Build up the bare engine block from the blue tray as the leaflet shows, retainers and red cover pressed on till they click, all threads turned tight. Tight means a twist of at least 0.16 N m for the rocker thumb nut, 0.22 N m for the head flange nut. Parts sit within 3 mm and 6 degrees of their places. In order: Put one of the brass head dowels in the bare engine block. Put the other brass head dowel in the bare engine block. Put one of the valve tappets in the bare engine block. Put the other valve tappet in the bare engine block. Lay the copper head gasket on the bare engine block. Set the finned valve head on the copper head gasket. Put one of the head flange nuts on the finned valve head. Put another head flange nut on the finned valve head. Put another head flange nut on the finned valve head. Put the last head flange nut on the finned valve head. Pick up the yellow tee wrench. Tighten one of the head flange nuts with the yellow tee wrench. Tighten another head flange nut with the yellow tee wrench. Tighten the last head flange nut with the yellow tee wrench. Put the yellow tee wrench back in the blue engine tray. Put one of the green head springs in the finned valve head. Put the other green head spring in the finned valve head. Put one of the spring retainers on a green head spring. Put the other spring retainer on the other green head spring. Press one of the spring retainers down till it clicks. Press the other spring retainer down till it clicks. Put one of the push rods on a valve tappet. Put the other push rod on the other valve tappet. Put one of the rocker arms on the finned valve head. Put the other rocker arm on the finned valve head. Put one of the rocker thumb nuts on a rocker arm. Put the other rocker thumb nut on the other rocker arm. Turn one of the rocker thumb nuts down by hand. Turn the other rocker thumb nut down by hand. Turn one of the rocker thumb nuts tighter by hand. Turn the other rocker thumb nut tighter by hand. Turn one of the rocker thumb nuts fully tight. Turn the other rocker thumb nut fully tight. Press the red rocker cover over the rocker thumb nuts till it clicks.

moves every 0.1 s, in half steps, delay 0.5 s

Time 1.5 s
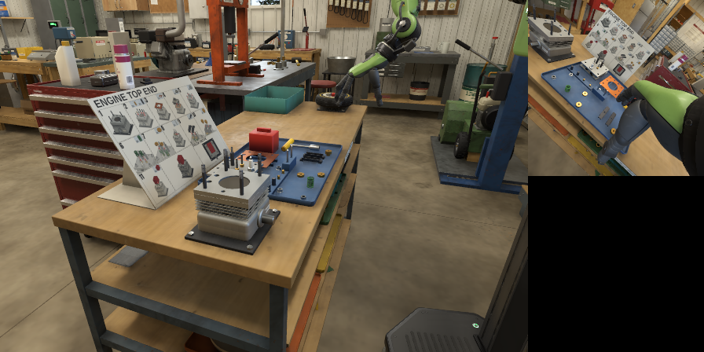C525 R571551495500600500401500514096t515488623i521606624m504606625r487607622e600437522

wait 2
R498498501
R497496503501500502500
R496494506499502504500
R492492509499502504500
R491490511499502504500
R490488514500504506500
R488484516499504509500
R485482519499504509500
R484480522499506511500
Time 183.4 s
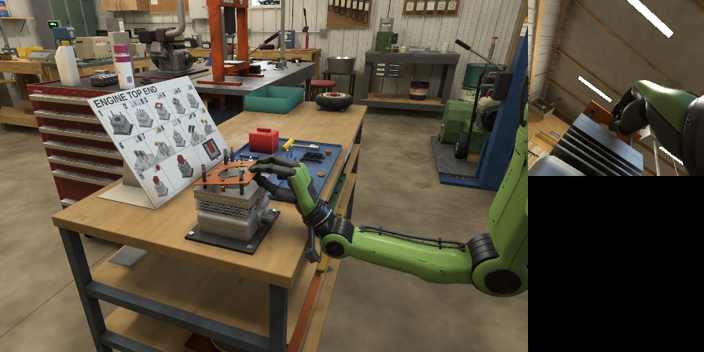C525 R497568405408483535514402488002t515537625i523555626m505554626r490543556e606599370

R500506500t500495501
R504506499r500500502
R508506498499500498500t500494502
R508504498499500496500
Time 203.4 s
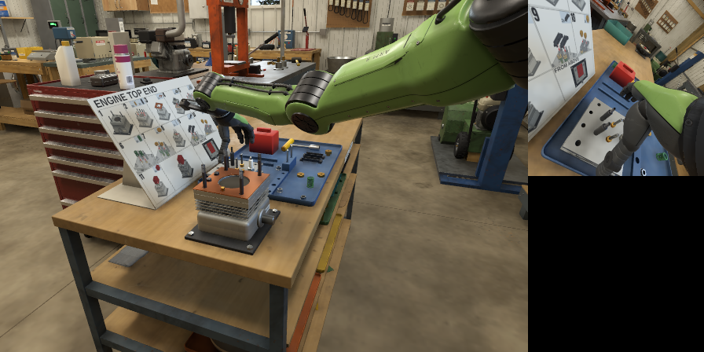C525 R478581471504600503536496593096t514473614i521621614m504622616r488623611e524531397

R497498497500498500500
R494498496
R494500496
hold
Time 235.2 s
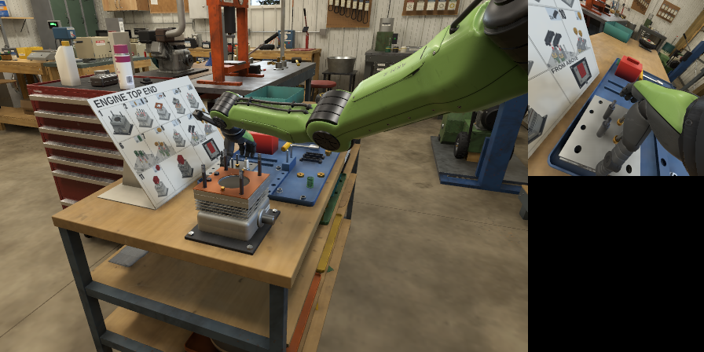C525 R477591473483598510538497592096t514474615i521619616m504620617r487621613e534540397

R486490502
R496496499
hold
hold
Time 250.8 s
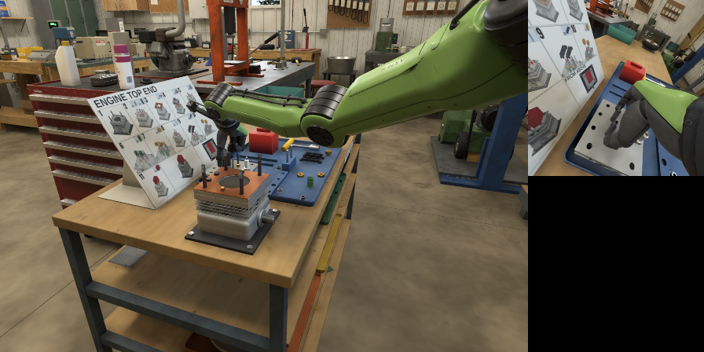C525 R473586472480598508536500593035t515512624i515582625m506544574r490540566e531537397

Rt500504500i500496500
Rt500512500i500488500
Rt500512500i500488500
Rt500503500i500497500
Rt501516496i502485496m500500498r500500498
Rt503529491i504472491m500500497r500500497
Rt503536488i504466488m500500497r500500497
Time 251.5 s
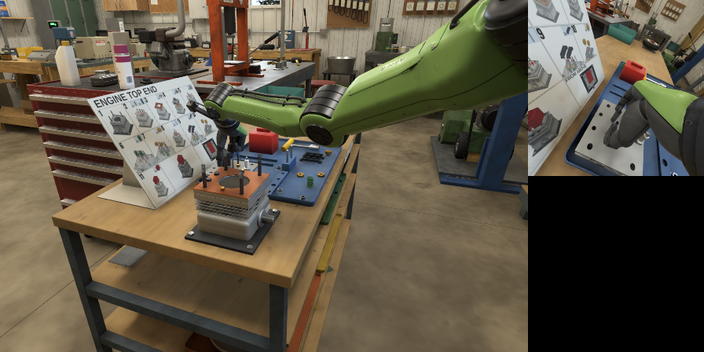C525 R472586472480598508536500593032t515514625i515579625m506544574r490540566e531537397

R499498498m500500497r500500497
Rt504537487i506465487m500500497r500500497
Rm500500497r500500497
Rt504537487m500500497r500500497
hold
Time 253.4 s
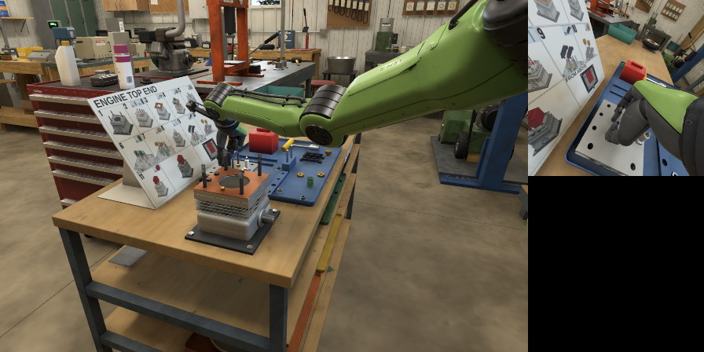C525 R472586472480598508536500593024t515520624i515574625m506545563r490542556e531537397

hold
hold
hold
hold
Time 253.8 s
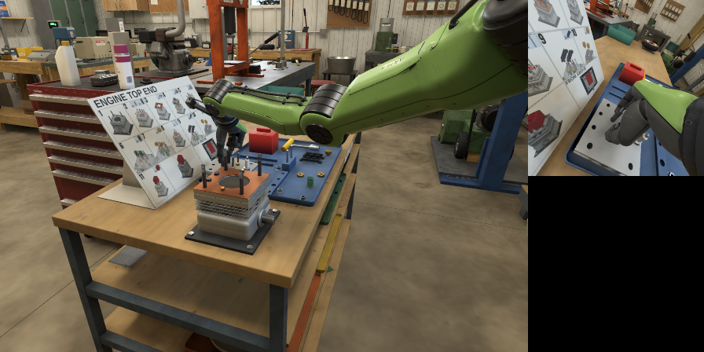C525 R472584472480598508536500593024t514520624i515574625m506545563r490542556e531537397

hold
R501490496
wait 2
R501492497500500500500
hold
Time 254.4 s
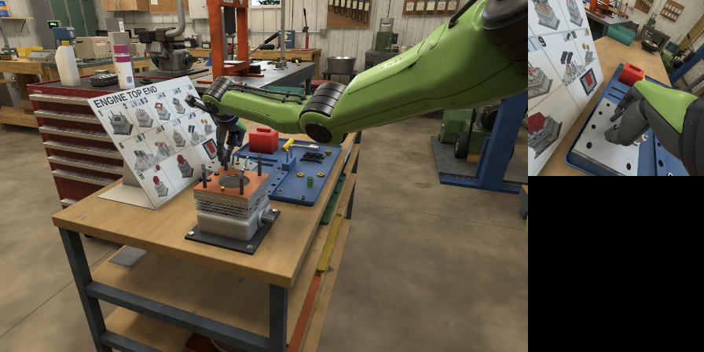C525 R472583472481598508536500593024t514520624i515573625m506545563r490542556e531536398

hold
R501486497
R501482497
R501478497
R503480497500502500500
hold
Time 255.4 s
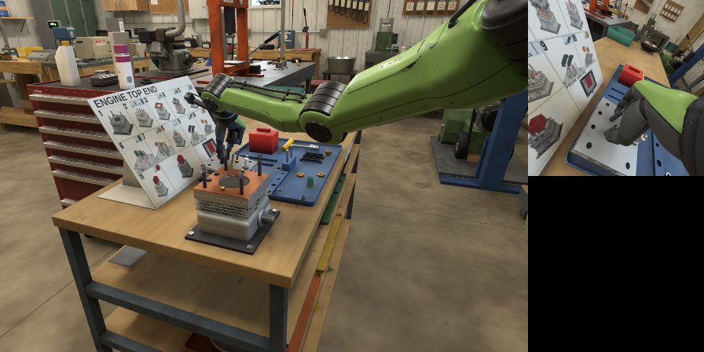C525 R472581472481598508537499593024t514520624i515573625m506545563r490542556e531536398

hold
hold
hold
R503492497
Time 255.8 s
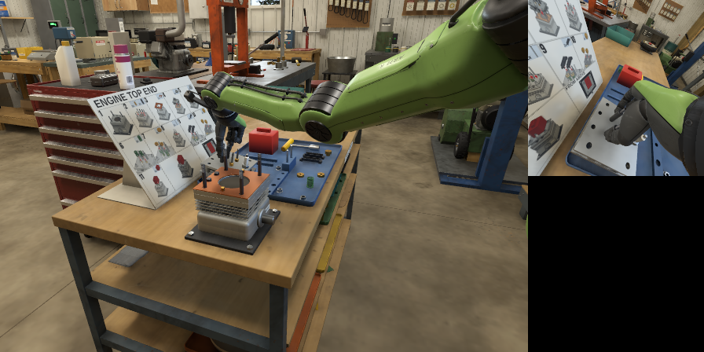C525 R472580472481598508537500593024t514520624i515573625m506545563r490542556e531536398

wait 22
R501488497
R501482497e503490501
R503472497e503480501
R503460497e503468501
R503452495e501460502
R503442495e501454502
R503436497e501452502
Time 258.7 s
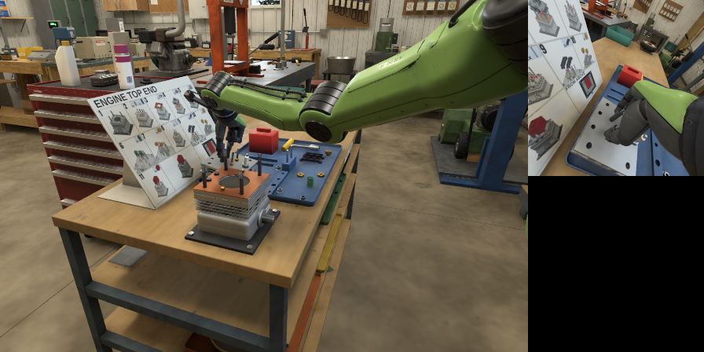C525 R472580472481598508537500593024t514520624i515573625m506545563r490542556e531536398

R501440497e501454502
R501448497e501458502
R501454496e500460500
R503452497e500458500
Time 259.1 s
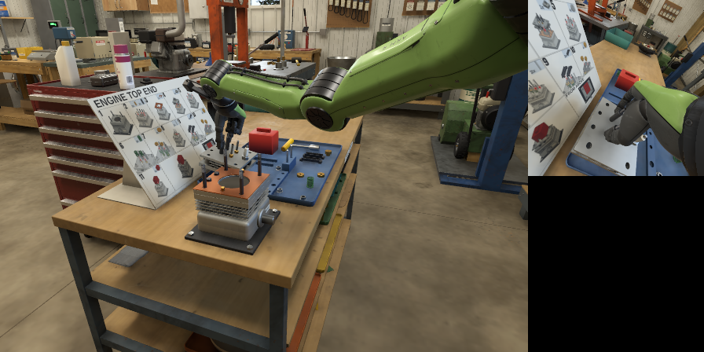C525 R472571472481598508537499593024t514520624i515573625m506545563r490542556e531527398

R503450497e501456502
R503448497e501456502
R503450497e501458502
R503450497e501458502
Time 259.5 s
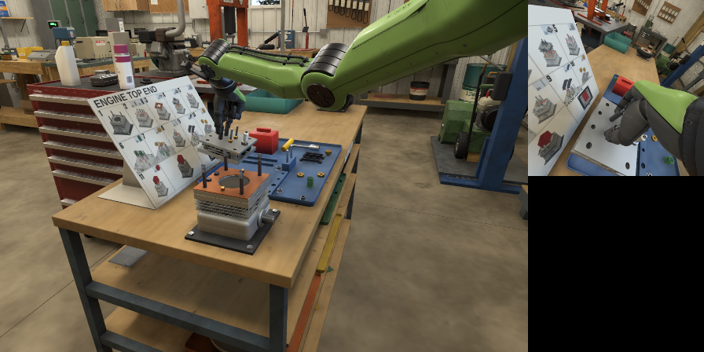C525 R472562472481598508537499593024t514520624i515573625m506545563r490542556e531520398

R503450497e500458500
R503450495e501458502
R503450495e500458500
R501450496e500456500
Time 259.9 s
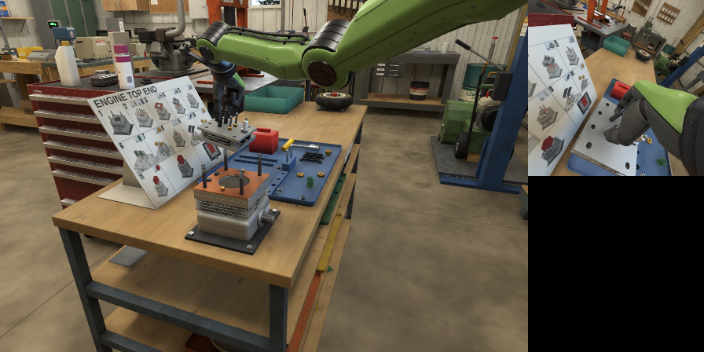C525 R472553472481598508537499593024t514520624i515573625m506545563r490542556e531511398

R501446497e501454502
R503446497e501456502
R503448497e501456502
R503452497e500458500
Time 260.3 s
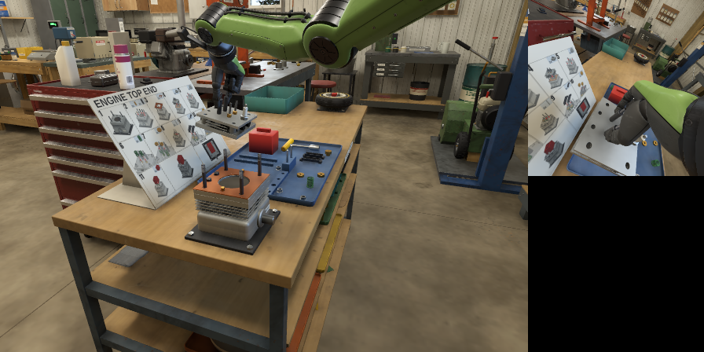C525 R472544472481598508538499593024t514520624i515573625m506545563r490542556e531502398

R503452495e500458500
R503454495e502458499
R503460497e502460499
R503470497e500472500
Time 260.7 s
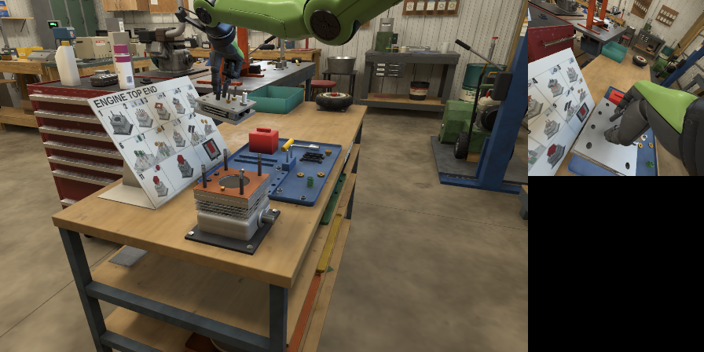C525 R472534472481598508538499593024t514520624i515573625m506545563r490542556e531490398

Re501486502
hold
R501490497
hold
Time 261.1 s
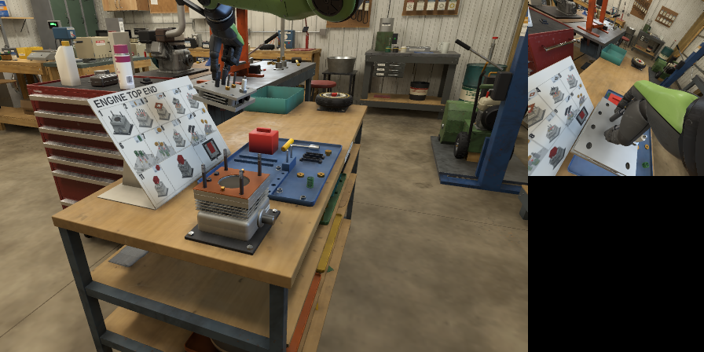C525 R472527472481598508537499593024t514520624i515573625m506545563r490542556e531484398

hold
hold
B500500507
B500500520
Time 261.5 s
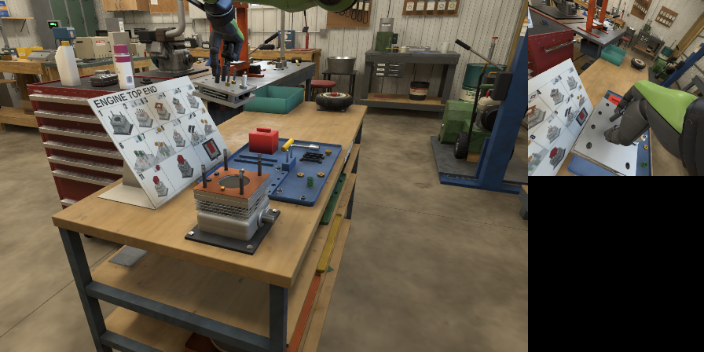C525 R472525472481598508537499593024t514520624i515573625m506545563r490542556e531480398

B500500531
R498490492 B500500531
B500500518
hold
R511492503
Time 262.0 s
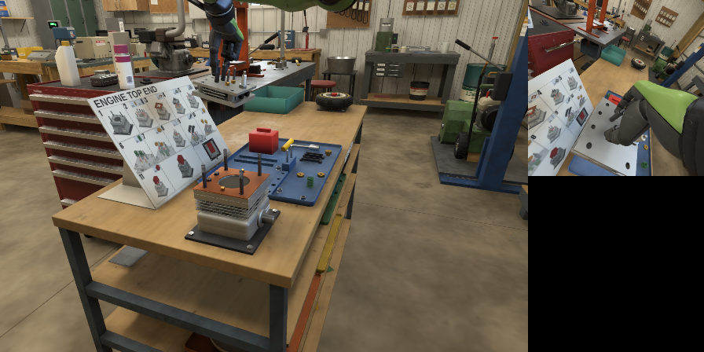C525 R471525472481598508537500593024t514520624i515573625m506545563r490542556e531480398

R509492503
hold
hold
hold
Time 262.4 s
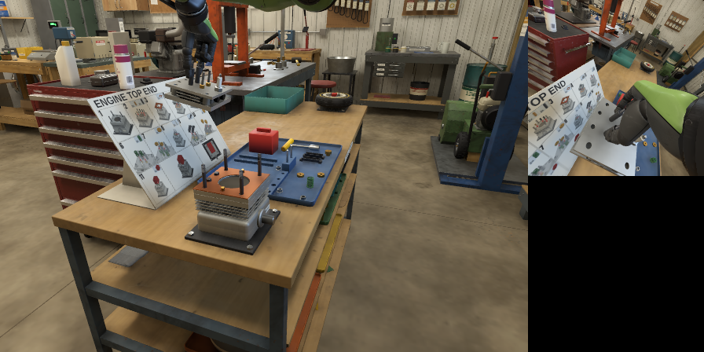C525 R456525461480598507529499596024t515520624i515573625m506545563r490542556e522480393

hold
hold
hold
R501496485
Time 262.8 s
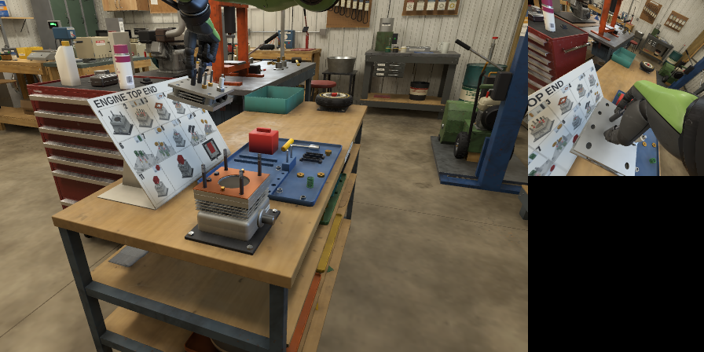C525 R458525463480598507530500595024t515520624i515573625m506545563r490542556e523480393

R502500472501500497500
R504506459501502496500
R506508452
R508512447501502496500
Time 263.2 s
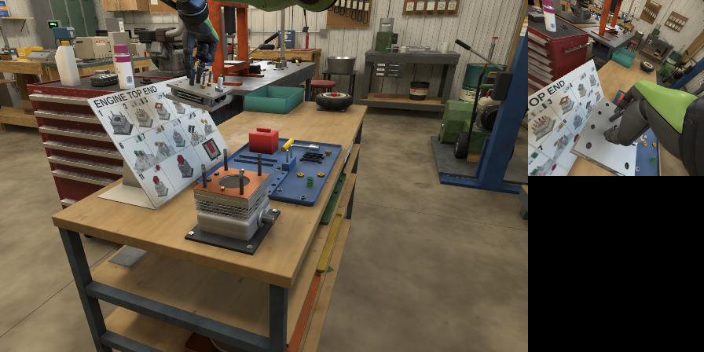C525 R458525462480598507530500595024t515520624i515573625m506545563r490542556e523480393

R511512444
R513512443501502496500
R516512445499502496500
R518512446499502496500
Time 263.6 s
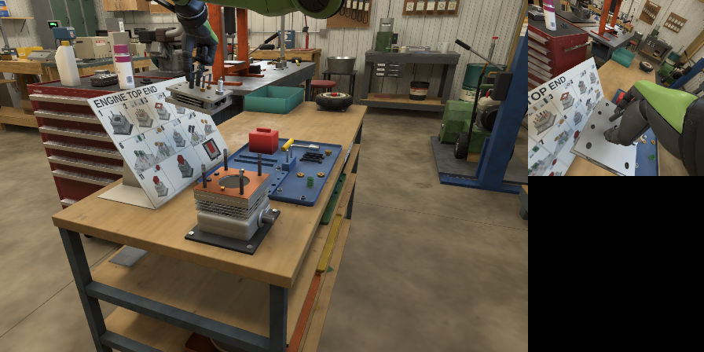C525 R458526458482598507530499595024t515520624i515573625m506545563r490542556e525483392

R518512446499502496500
R521512447499502496500
R523512447499502496500
R527510445499502496500
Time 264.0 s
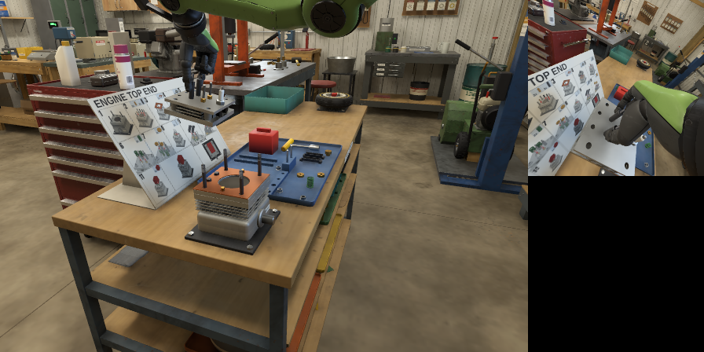C525 R460531446484598508532497595024t515520624i515573625m506545563r490542556e531492390

R527508447499502496500
R528508449499502496500
R530508450499502496500
R532508450499502496500
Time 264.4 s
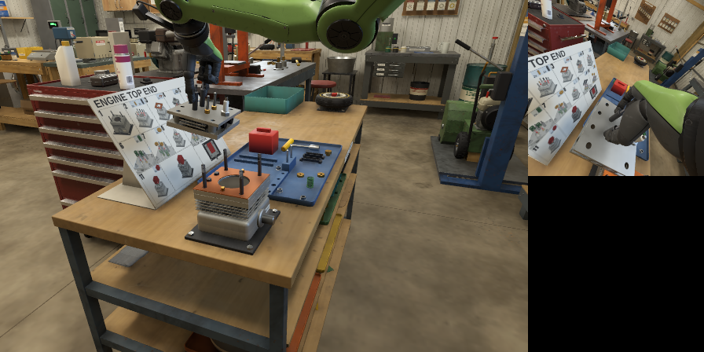C525 R465535435486599508533497594024t515520624i515573625m506545563r490542556e536497388

R532506450497502497500
R532504454497502497500
R529502459497502497500
R525502467497502497500
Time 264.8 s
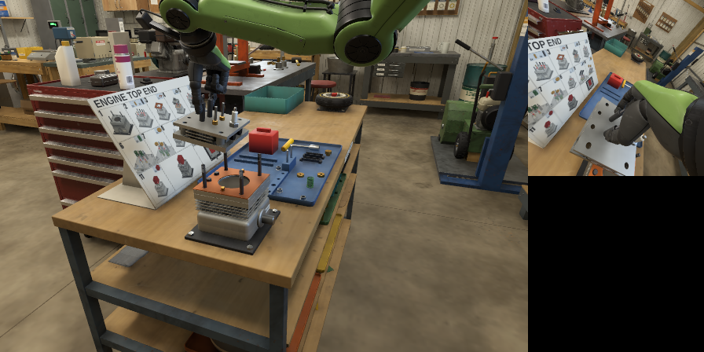C525 R471538424488599508534497594024t515520624i515573625m506545563r490542556e542502387

R521500472
R512496484
R504494492499500498500
hold
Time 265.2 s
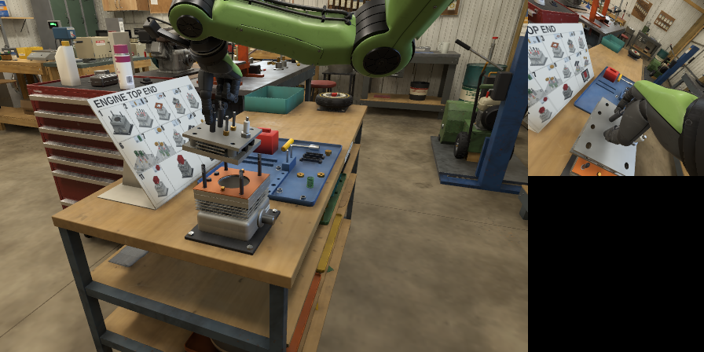C525 R477541416490599507536497593024t515520624i515573625m506545563r490542556e546504385

hold
hold
hold
hold
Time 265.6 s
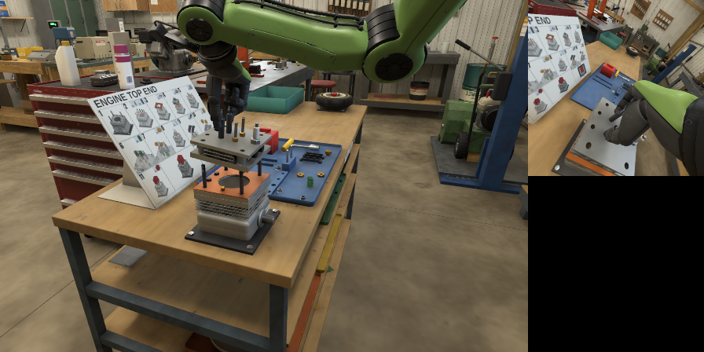C525 R481542410491599507537497593024t515520624i515573625m506545563r490542556e550506384

hold
R499494498
hold
R499494496
R499494496
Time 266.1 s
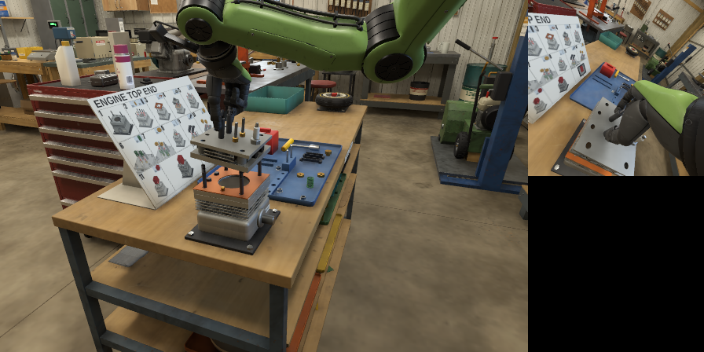C525 R481542410491599506536497593024t515520624i515573625m506545563r490542556e550506384

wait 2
R499494498499502496500t505537487i505466488r500501500
R497496499496502495500
R496498499496500495500t504538486i501465487
R498506501496500493500t500513495i498490496m500500499
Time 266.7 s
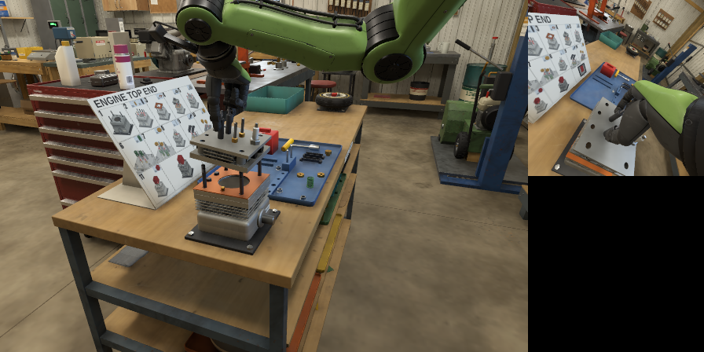C525 R481542411491599506536497593024t515520624i515573625m506545563r490542556e549506384

R499512503496500495500t497482506i494517506m500499508r500498507
R499510503496500495500
hold
Rt500494501r500499505
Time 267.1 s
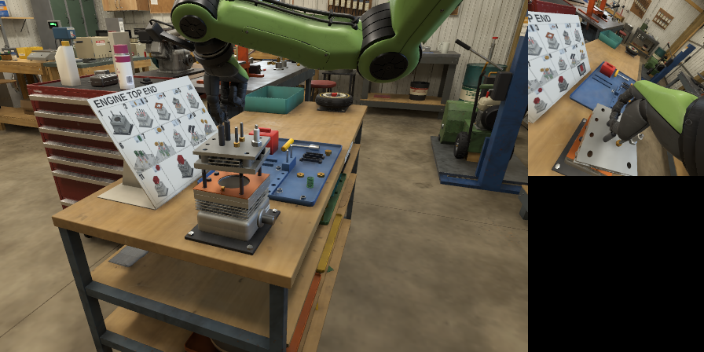C525 R480541411493600505537498593000t518542619i522551619m506545563r490543556e548506384

Rt501499500i499500500m500500502
Rt500492500i499508500m500500502
Rt500484500i499516500m500500502
Rt500484500i500517500m500500502
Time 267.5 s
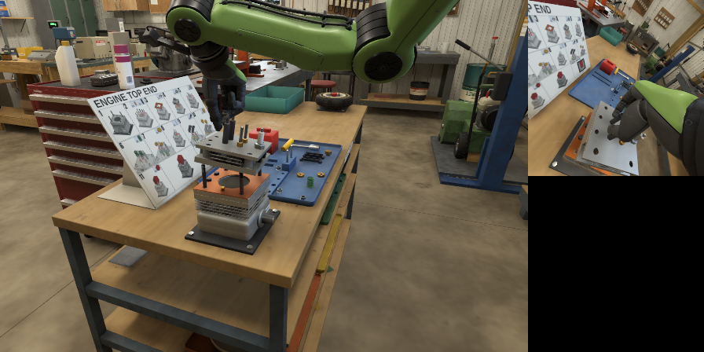C525 R480543411498600502537499593014t515527624i516567625m506544571r490541563e545506383

R500498500501498502500i500510500
R500498500503496501500
R500498500503496501500
hold
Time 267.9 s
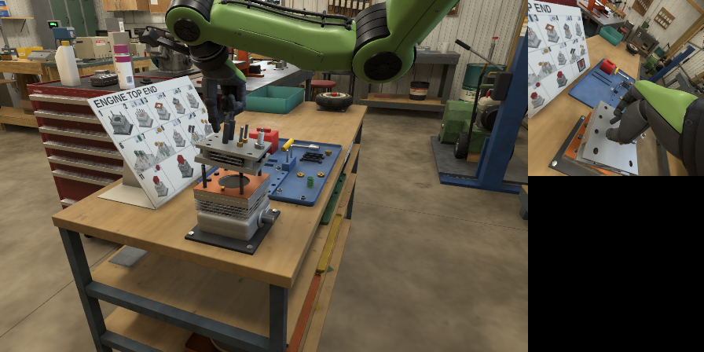C525 R480543411498600502537499593022t515521624i515572626m506544573r490540566e545506383

R500498500501498502500
R500498500503496501500
R500498500503496501500
R500498500501498502500
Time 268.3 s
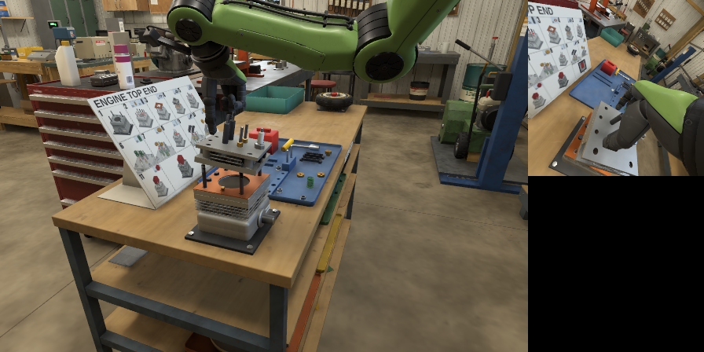C525 R480543411497600503535498594041t515508624i515586626m506544574r490540566e546506383

R501498497501498502500
R501498497503496501500
R500498500503496501500
R500498500501498502500
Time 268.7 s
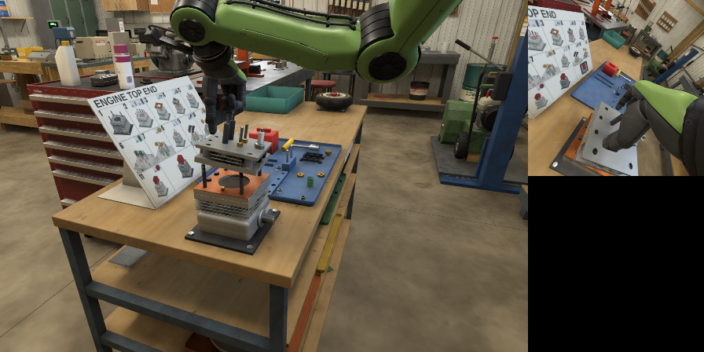C525 R480543411495600504533498594042t515508624i515586626m506544574r490540566e547506384

R499498498501498502500
R499500498501498502500
hold
hold
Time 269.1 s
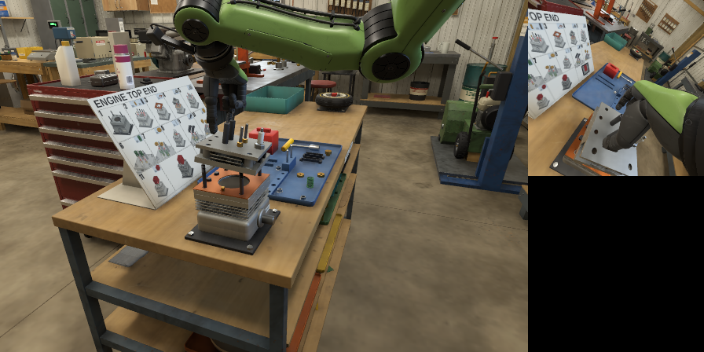C525 R480542411494600505531497595042t515508624i515586626m506544574r490540566e549506384

hold
hold
hold
hold
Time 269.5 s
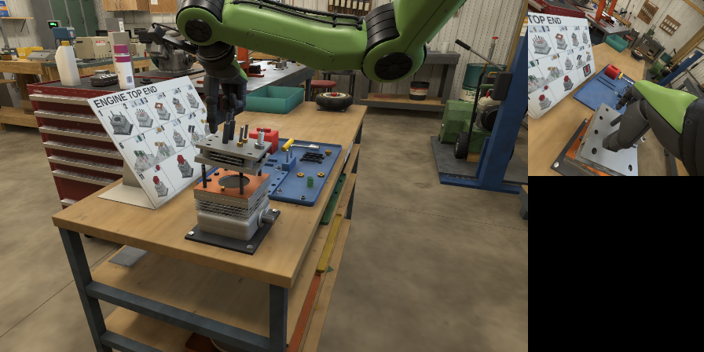C525 R480542411493600505530497595042t515508624i515586626m506544574r490540566e549506384

hold
hold
R501500502
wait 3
R504500499501500504500
R506500498504502507500
R508498498505504509500
R510498497505504509500
R513500496504502507500
R517500495504502505500
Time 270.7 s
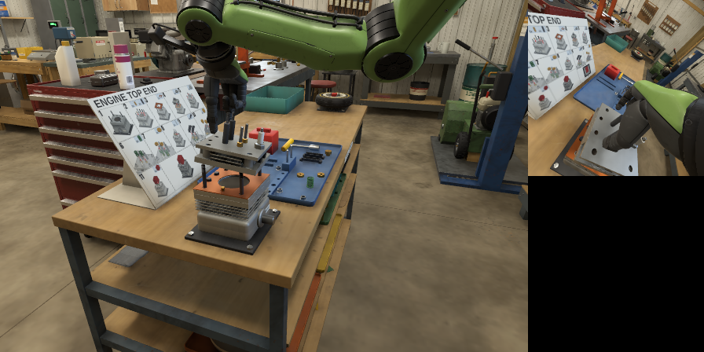C525 R480542411493600506530497595042t515508624i515586626m506544574r490540566e550506385

R519498494503502503500
R522500495503502503500
R520502498504502505500
R515502501504504505500
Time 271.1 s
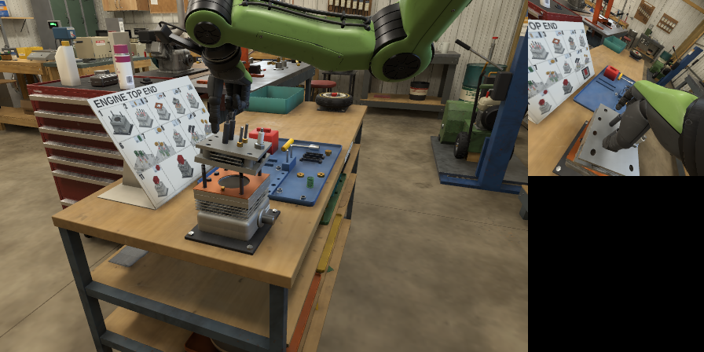C525 R482542411487599509532496595042t515508624i515586626m506544574r490540566e554506386

R515502508505504503500
R516502512
R513502515504500499500
R507502517504500499500
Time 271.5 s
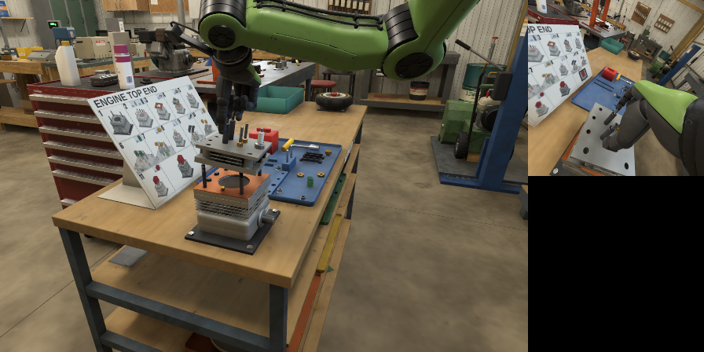C525 R485542410484598512534494594042t515508624i515586626m506544574r490540566e558506387

R502502514
R495502510
R491502505
R492502501498500501500
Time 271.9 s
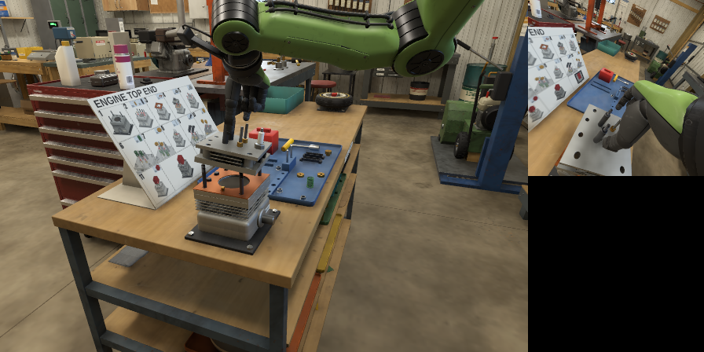C525 R488543412482597515536492593042t515508624i515586626m506544574r490540566e562504389

R492502496
R491500497498500501500
R491502499498500501500
R491502499
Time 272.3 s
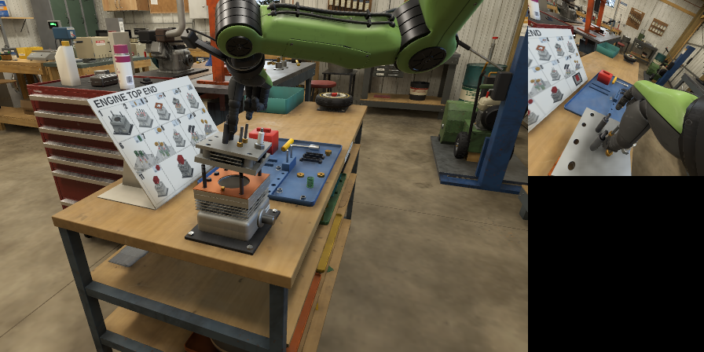C525 R489543415483597517536490593042t515508624i515586626m506544574r490540566e562503390

R493502498498500501500
R492502496
hold
R496500499
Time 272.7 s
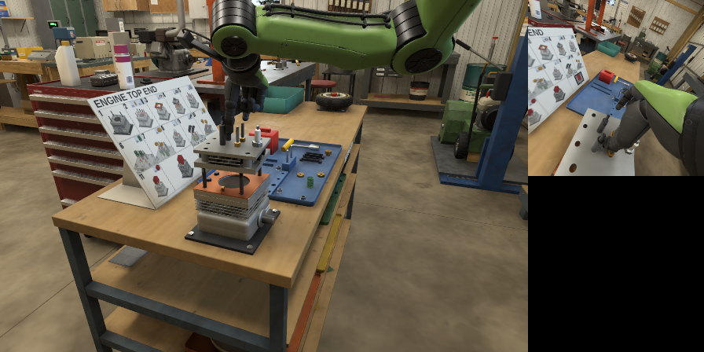C525 R487544414482597516536491593042t515508624i515586626m506544574r490540566e560504389

R496500501500500500500t503498500
Rt504497500
hold
hold
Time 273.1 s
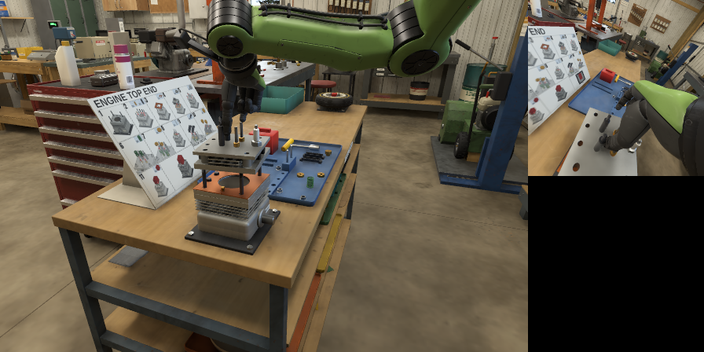C525 R486544414482597514536493593040t513510624i515586626m506544574r490540566e559505388

Rt504497501
R498498501500498500500
R500498500t504497500
R500500500502496499500t504497500
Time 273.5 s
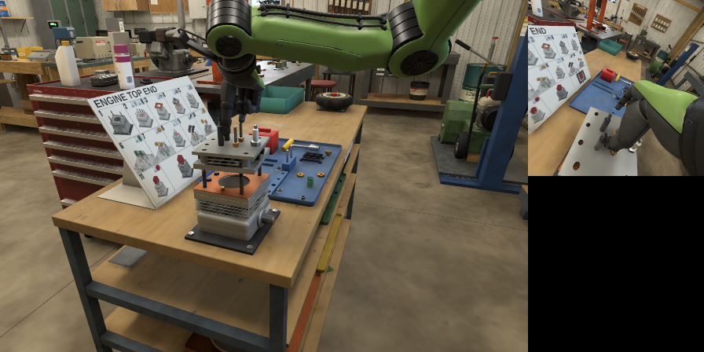C525 R485544414482597514535493593040t514510624i515586626m506544574r490540566e559505388

R500500500502496499500
R500500500502496499500
R500500500502496499500
R500500500502496499500
R499500498502496499500
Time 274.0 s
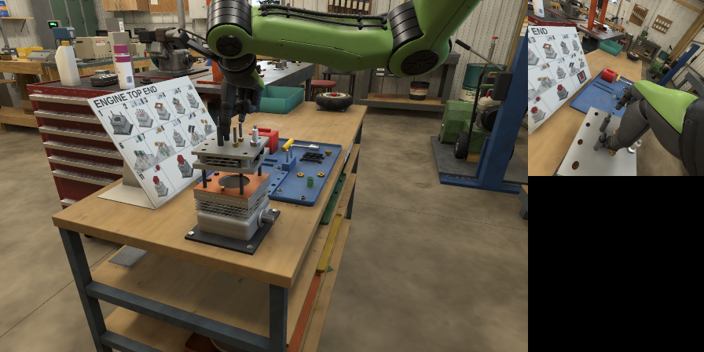C525 R486544414482597514534493594041t515509625i515586626m506544574r490540566e560505388

R499500498502496499500t502498499
R502500499502496499500
R502500499502496499500
R501500497502494499500t500500499
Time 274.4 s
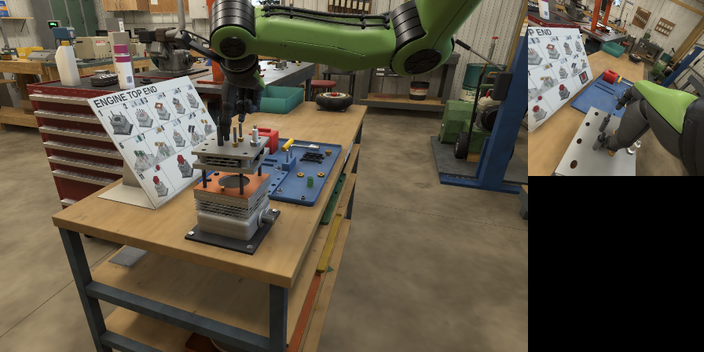C525 R486544414482597514531492595042t516508625i515586626m506544574r490540566e561504389

Rt499501500
R501500496500496500500t498502501
R499500490497496499500
R496502480496498499500
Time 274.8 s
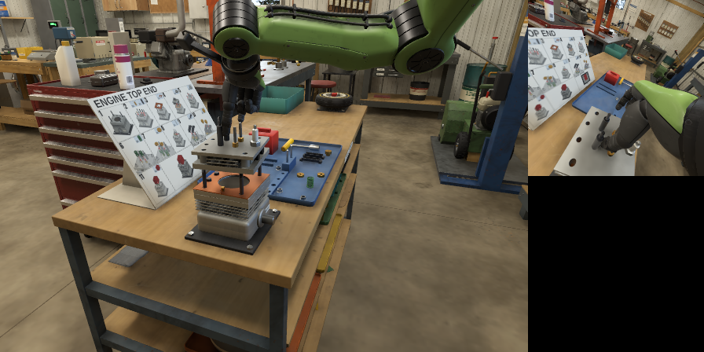C525 R486544414482597514528491596043t517507624i515586626m506544574r490540566e562504389

R488504476494500502500t499501500
R482504483494500502500
R478504490494500502500
R478504497
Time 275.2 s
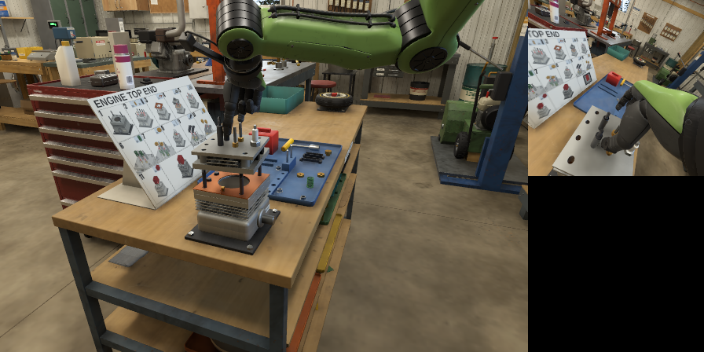C525 R486544413481597514524491597043t517507624i515586626m506544574r490540566e563503390

R483502499496498501500
hold
R498500501500500500500
R500500500
